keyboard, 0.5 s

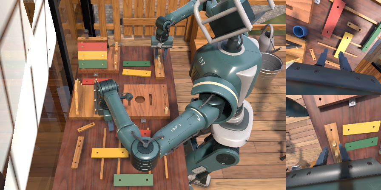R 115 991 1242, 0 100 -1, -100 0 -3, 35. L -117 951 740, 0 100 0, 17 0 -99, 36. Base. Camera 1098, 1 72 69, 100 -2 0

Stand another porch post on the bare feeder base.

R> a1 f13 w6
